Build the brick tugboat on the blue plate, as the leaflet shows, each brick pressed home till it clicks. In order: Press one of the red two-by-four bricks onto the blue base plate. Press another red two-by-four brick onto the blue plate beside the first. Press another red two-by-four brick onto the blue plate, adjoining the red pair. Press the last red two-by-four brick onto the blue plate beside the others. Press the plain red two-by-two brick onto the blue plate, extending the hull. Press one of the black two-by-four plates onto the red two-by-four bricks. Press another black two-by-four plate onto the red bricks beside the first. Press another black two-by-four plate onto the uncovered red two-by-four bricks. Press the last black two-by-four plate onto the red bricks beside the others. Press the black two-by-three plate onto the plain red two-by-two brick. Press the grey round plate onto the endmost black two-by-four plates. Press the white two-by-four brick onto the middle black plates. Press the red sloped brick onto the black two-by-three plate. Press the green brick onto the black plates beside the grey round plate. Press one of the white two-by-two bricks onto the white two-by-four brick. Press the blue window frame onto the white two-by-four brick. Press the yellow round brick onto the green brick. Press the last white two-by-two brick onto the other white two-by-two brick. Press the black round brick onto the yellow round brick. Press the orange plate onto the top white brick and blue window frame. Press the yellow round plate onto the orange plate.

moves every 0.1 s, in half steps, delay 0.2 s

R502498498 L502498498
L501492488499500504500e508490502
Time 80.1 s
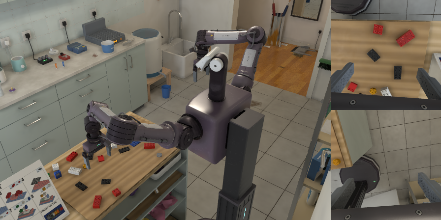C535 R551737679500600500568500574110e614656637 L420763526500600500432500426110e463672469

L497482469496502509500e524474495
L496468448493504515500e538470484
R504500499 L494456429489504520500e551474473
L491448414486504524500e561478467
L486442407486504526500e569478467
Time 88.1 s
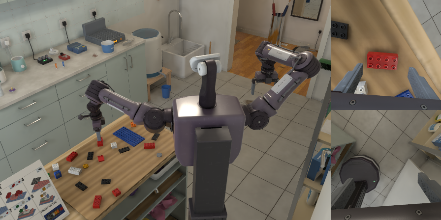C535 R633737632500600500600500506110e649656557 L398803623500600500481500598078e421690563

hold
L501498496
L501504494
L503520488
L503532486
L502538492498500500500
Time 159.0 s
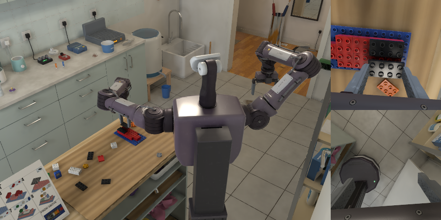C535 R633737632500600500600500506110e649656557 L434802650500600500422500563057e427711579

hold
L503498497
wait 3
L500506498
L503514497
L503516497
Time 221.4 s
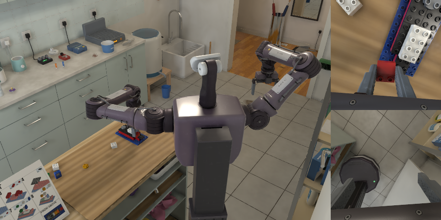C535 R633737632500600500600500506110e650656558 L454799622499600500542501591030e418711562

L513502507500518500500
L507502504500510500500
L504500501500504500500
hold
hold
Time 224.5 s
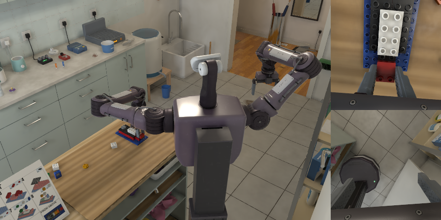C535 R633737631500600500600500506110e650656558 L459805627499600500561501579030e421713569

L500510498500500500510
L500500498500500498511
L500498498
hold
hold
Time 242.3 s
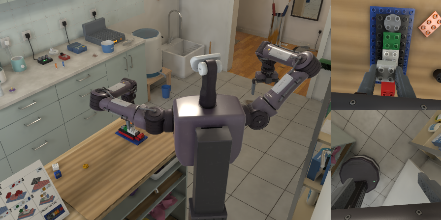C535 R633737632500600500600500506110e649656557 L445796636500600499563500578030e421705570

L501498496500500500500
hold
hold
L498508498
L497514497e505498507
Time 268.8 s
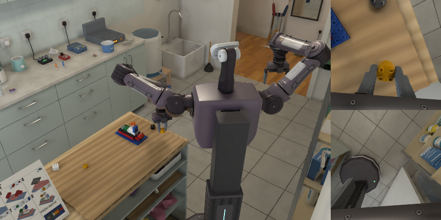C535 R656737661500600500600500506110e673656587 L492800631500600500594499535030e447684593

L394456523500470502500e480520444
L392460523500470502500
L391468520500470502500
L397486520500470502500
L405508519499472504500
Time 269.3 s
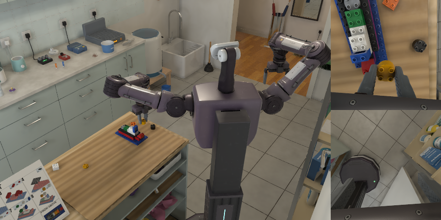C535 R656737661500600500600500506110e673656587 L460788639501600500578499562030e439690574

L425524516499478504500
L444530510502484502500
L464528506502490500500
L479522501502494500500
L492512500
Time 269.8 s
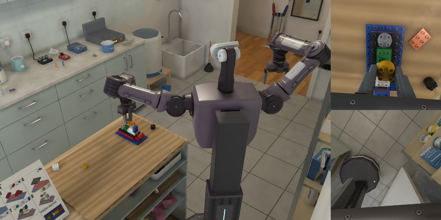C535 R656737662500600500600500506110e673656587 L439793643500600500563500577030e439691576

L496506499
hold
L502498498500498500500
L503498497
hold
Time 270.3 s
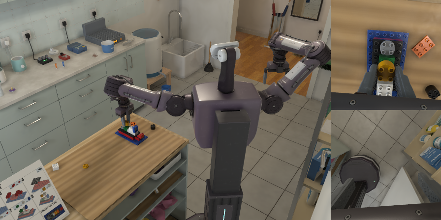C535 R656737661500600500600500506110e673656587 L436796644500600500562500579030e439691577

hold
hold
hold
L503496497
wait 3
L501506496500502500500
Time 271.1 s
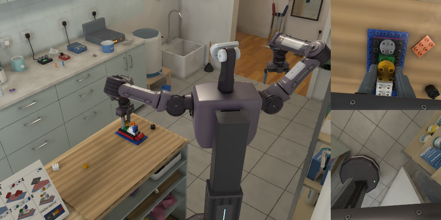C535 R656737661500600500600500506110e673656587 L437796644500600500561500579030e439692577

L501514496
L501516496
L500512498
L503506497
L505500497
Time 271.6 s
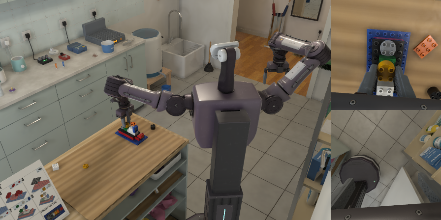C535 R656737661500600500600500506110e673656587 L437798643500600500562500578030e439692578

hold
L504498499
hold
L502498500
hold
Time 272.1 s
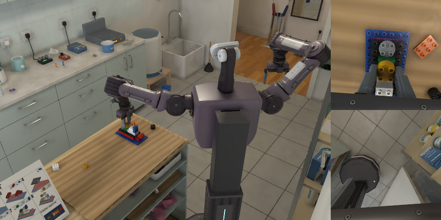C535 R656737661500600500600500506110e673656587 L437799644500600500562500578030e439692579

L498498500
hold
L497498497
L499498496
L501500494
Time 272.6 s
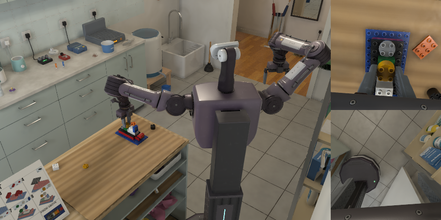C535 R656737661500600500600500506110e673656587 L437799644500600500562500578030e440692579

hold
L503500495
L503504495
L503510497
L503518497
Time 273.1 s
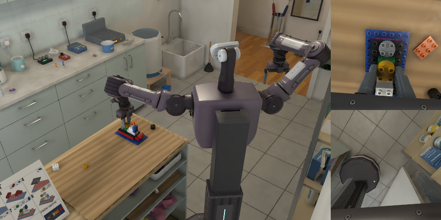C535 R656737661500600500600500506110e673656587 L437800644500600500562500578030e439692579

L503522497
hold
hold
hold
hold
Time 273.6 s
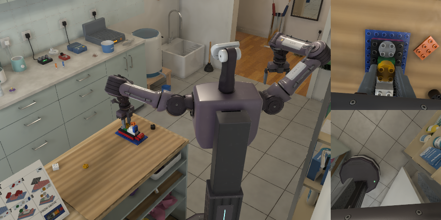C535 R657737661500600500600500506110e673656588 L437800644499600501562500578030e440692580

L503508497498500498510
L503500497498500498511
L501498496
hold
hold
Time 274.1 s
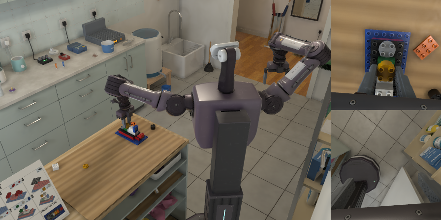C535 R656737662500600500600500506110e673656588 L437800644500600500562500578030e440692580

hold
hold
L502494498
L502480498
L500466498
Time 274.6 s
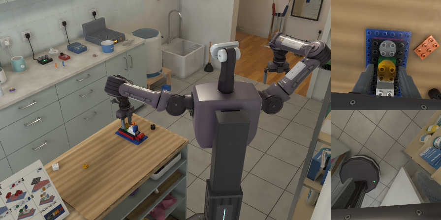C535 R656736661500600500600500506110e673656587 L437800644500600500562500578041e440692580

L501468496
L503476497
hold
L500496498
L500498498
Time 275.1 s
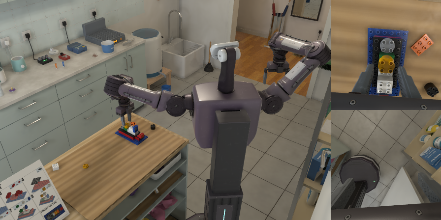C535 R656737661500600500600500506110e673656587 L437794644500600500562500578041e440691577

hold
hold
L502498498
L504498501 B498501500
L505498503 B497503500
L507498506 B496504500
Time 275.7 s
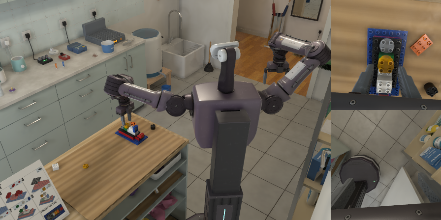C535 R656737661500600500600500506110e673656587 L437794644500600500562500578041e440690577

L508498508 B495505500
L510498510 B494506500
L512498511 B493506500
L515498514 B492507500
L517498516 B491508500
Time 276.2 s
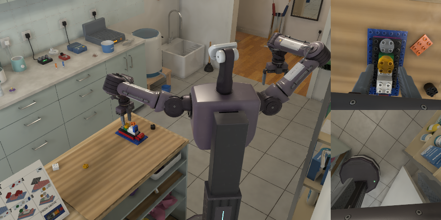C535 R654737658500600500600500506110e671656585 L437794644500600500562500578041e439689578

L518498519 B490509500
L516498518 B490509500
L518498519 B490510500
L520498521 B489510500
L519498523 B488510500
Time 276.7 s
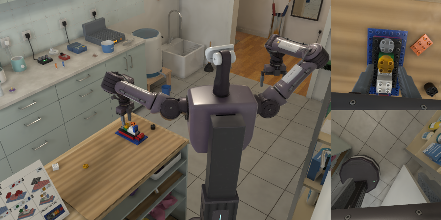C535 R649737653500600500600500506110e666656579 L437794644500600500562500578041e437687579

L519498523 B488511500
L521496523 B488511500
L521498523 B488511500
L522498521 B488511500
L520498521 B489511500
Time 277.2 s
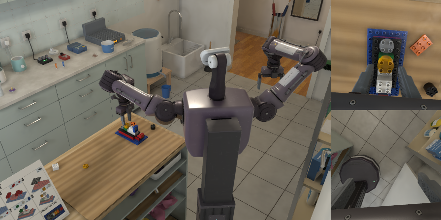C535 R644737646500600500600500506110e661656572 L437794644500600500562500578041e435685579

L519498523 B489510500
L520500521 B489510500
L520498521 B489509500
L516498518 B490509500
L515498516 B491508500
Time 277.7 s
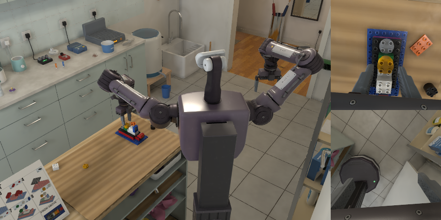C535 R639737640500600500600500506110e655656566 L437794644500600500562500578041e433685579

L515498516 B492508500
L513498513 B493507500
L511498513 B493506500
L510498509 B494505500
L509498506 B495504500
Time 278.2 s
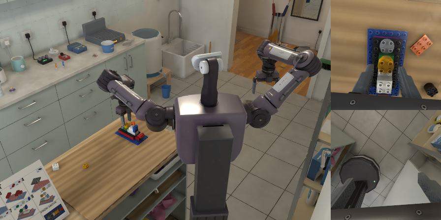C535 R634737634500600500600500506110e651656561 L437794644500600500562500578041e432685579

L507498506 B497503500
L505498503 B498502500
hold
hold
hold
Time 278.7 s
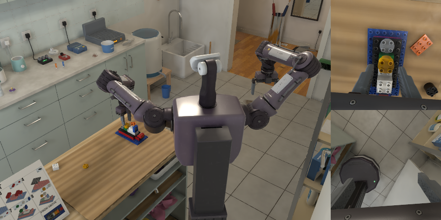C535 R633737632500600500600500506110e649656558 L437794644500600500562500578041e432685579

hold
L497498495
L481498483500502500500
L464500467502506500505
L444502450502510500500
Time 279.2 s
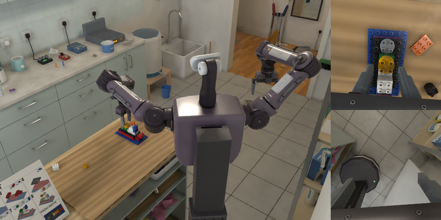C535 R633737632500600500600500506110e649656558 L437794644500600500562500578041e432685579

L426502436500512500500
L417504425500514500500
L411508422500514500500
L411508422500514500500
L411508422500514500500
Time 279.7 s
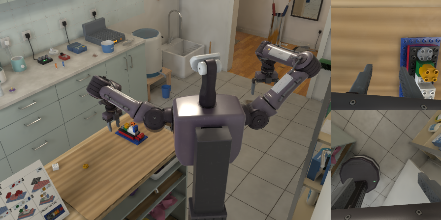C535 R633737632500600500600500506110e649656558 L417795628500600501570499571046e423685565

L410508420500516502500
L410508420500516502500
L411506422500514502500
L410506420500514502500
L412508420500516500500
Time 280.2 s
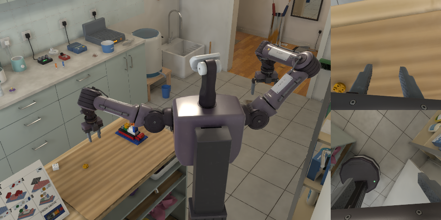C535 R633737632500600500600500506110e649656558 L392798607500600501580499560046e416689547

L412508418498516500500
L412508420498514502500
L411506422500514502500
L415506423500514500500
L422506427500514502500
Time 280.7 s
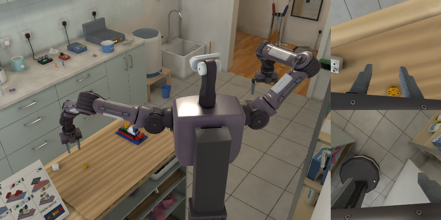C535 R633737632500600500600500506110e649656558 L367801585500600500588500548046e415691540

L436506440500512502500
L449502453500508500500
L466500468500504500500
L480500479502504502500
hold
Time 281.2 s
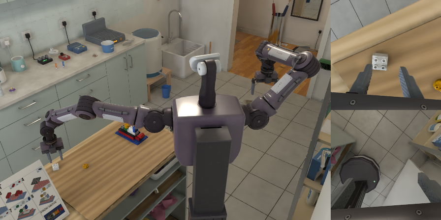C535 R633736632500600500600500506110e649656558 L348802569501600500592499538046e414697542

L501496496
hold
hold
hold
hold
L505498497
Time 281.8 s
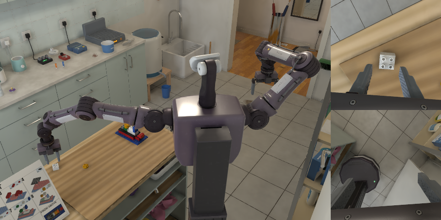C535 R633737632500600500600500506110e649656558 L346803568500600500593500537046e414699542

hold
L505498497
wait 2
L504516501
L504534501498500500500
L502538498
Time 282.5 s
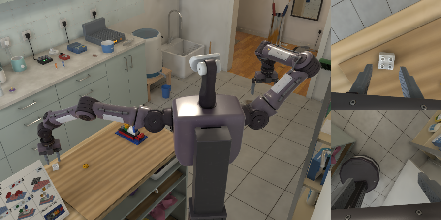C535 R633737632500600500600500506110e649656558 L346803568500600500593500537046e414699542

L502532500
L502522498
L505512497502500502460
L504504499502500502460
L504500499500500500460
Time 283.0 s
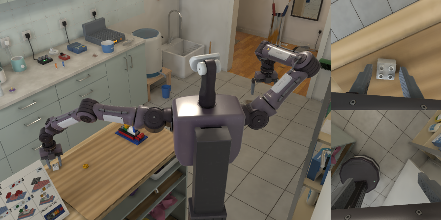C535 R633737632500600500600500506110e649656558 L346812568501600499593500537046e413704546

hold
L502498498500500500460
L502496498500500500469
hold
hold
